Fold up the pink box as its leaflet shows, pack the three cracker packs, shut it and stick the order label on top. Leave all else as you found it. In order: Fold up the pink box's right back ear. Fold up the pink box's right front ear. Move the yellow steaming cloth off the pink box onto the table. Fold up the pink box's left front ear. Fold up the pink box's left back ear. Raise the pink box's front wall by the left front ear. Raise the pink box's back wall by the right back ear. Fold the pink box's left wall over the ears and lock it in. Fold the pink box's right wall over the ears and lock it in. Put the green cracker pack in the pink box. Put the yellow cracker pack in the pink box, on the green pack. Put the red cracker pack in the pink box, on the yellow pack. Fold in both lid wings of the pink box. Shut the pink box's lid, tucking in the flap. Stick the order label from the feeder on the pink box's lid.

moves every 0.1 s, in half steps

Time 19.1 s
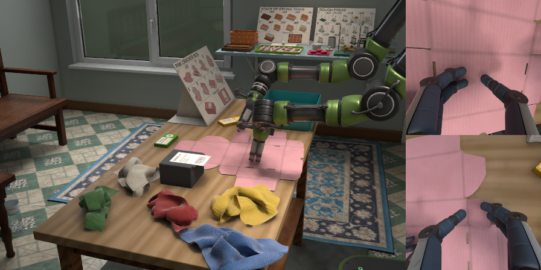C522 R538656659458591503522507597031t500478645i512521647m488532649e637600654 L547667615488596527529478593023t500522646i512479647m488484645e616601551

R515548507497502490500m500478494 Lm500470507
R531566554480494493500m500478494
R548608575462488494500m500478493 L516564499m500469506
R559664561449484491500 Lm500468506
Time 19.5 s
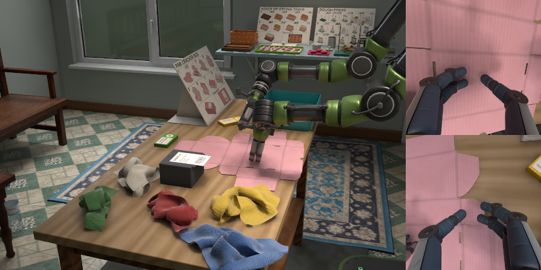C522 R539657665457590498520511597021t500478645i512521647m488513644e637599656 L547667615488596527529477593023t500522646i512480646m488484645e616601551

R560680526450486489500m500502501
R550652493m500510504 Lm500467506
R543618467475496483500m500512504 Lm500467506
R537600448
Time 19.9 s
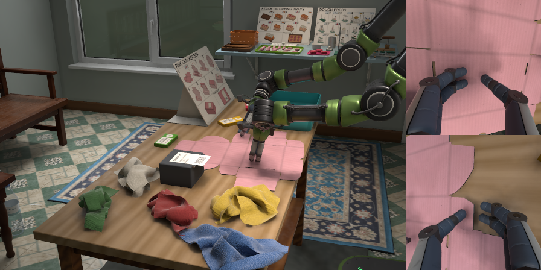C522 R540667669453586481512528595023t500478645i512521647m488517645e631594664 L547667615488596527528478593023t500522646i512480646m488483644e616600551

R537592442 Lm500466506
R532582449489500479500m500505502
R526562457492500481500 L515564497498500493500
R519536462492500484500m500505502 Lm500467506
